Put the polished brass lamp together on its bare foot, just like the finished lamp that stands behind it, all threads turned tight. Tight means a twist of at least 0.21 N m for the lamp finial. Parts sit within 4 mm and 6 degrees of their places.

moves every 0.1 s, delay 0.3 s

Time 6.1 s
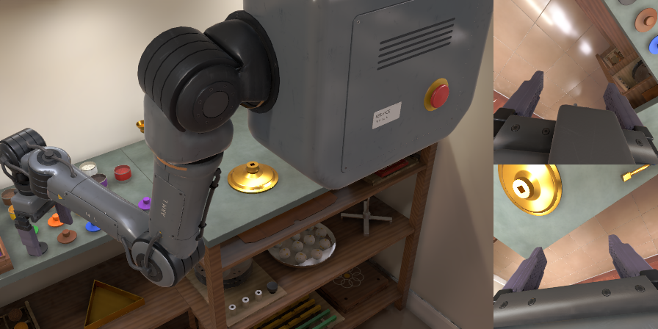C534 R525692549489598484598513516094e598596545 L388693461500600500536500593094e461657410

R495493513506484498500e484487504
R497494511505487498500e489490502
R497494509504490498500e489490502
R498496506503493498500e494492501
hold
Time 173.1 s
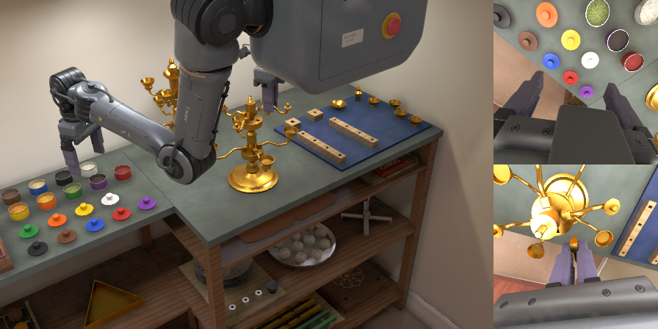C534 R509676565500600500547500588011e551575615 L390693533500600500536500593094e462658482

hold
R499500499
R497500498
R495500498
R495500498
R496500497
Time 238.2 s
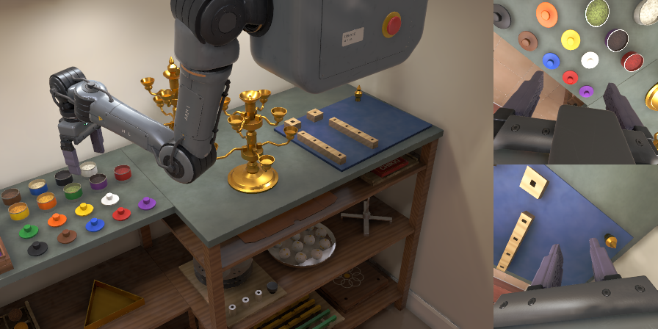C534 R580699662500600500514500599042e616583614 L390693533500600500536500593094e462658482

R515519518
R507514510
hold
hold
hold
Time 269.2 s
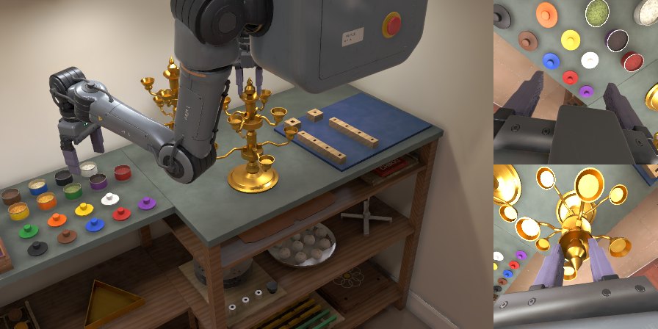C534 R496663565500600500600500502038e542556609 L390693533500600500536500593094e462658482

R500500500500444500500
R501500500500444500500e496486492
R500500500500443500500
R500500500500443500500
R500500500500444500500e495487490
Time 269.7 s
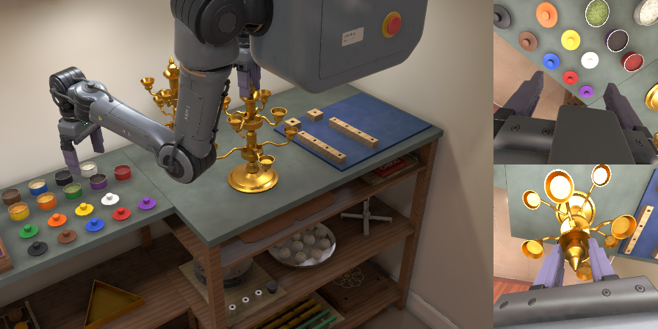C534 R496663565500600500545500589038e540550605 L390693533500600500536500593094e462657482

R500500500500444500500
R500499501500443500500
R500499500500443500500
R500500500500443500500e494487488
R500500500500443499500
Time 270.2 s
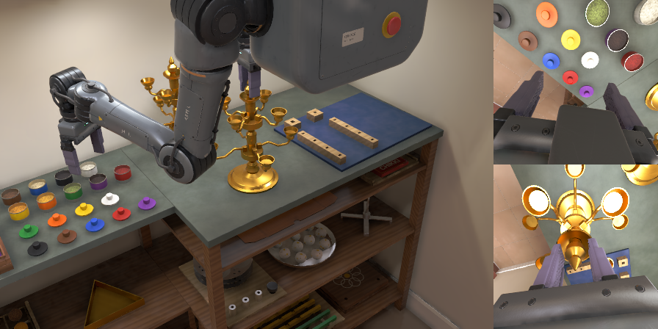C534 R496663565500600500443500582038e538543600 L390693533500600500536500593094e462658482

R500500500500444499500
R500500500500444500500
R500500500500447500493e495489487
R500500500500467500500
R500500500
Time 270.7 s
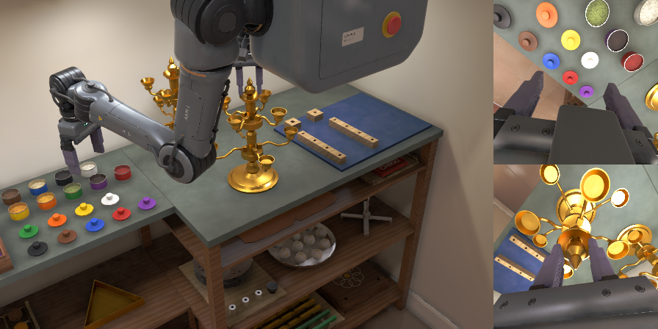C534 R496663565500600501401500488038e535536594 L390693533500600500536500593094e462657482

R500500500500498500500
R500500500500500500493
hold
R500500500500500500493
hold
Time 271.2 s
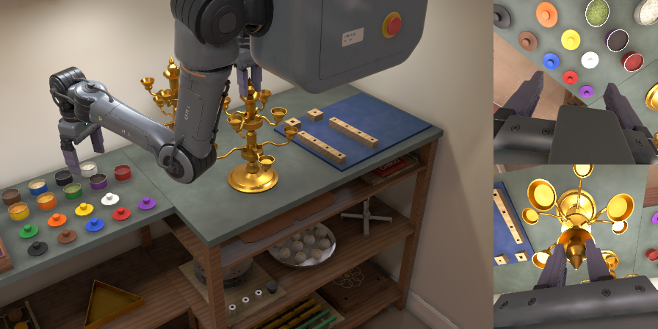C534 R496663565500600501419500441031e533533591 L390693533500600500536500593094e462658482

R500500500500500500493
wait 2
R501500500500522500500
R501500500500545500500
R500500500499552500500e506510512
R500500500499552500500
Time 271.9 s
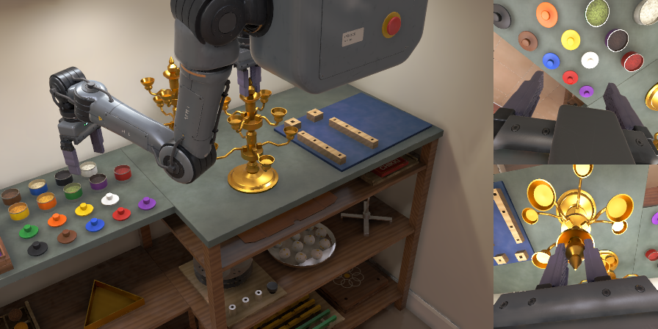C534 R496663565500600501419500441027e533533591 L390693533500600500536500593094e462658482

R500500500500553500500
R500500500500553500500
R500500500500553501500e505510510
R500500500500553501500
R499500500500553500500
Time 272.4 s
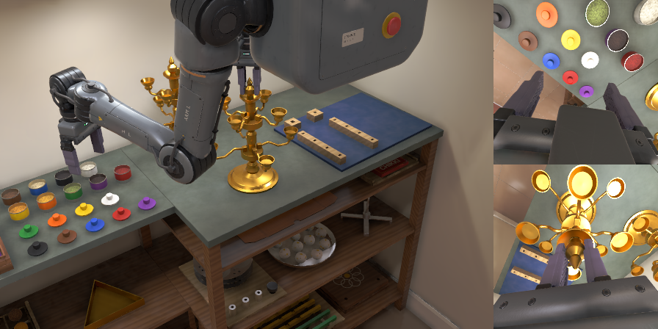C534 R496663565501600500405501530027e536539597 L390693533500600500536500593094e462658482

R499500501500553500500
R499500500501552500500e503510507
R500500501501552500500
R500500501501553500500
R500500501501553500500e504511507
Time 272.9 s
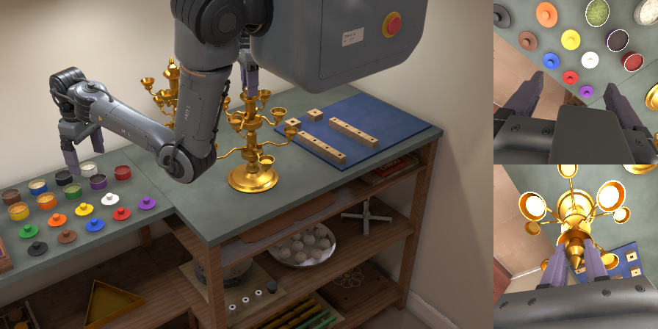C534 R496663565501600499474501597027e539545603 L390693533500600500536500593094e462658482

R499500501501553500500
R499500501501553500500e503510506
R500500501501552500500
R500500501501552500500
R500500500500553500500e503510504
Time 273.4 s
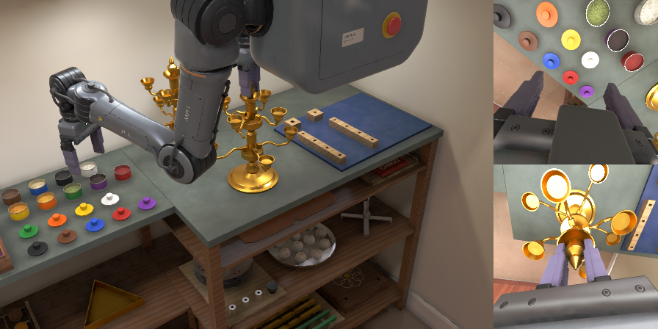C534 R496663565501600499568500574027e541552606 L390693533500600500536500593094e462658482

R500500500500553500500
R500500500500553500500
R500500501500553500500e502510503
R500500501500553500500
R500500500500552500500
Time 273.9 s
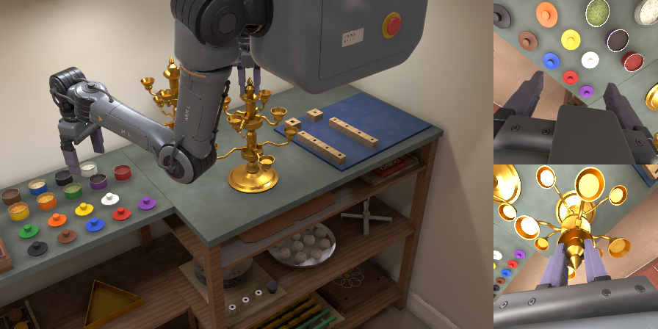C534 R496663565500600500599500483027e543558609 L390693533500600500536500593094e462658482

R500500500500552500500e502510503
R500500501500553500500
R500500501500553500500
R500500500501549500500e501508502
R500500500501531500500
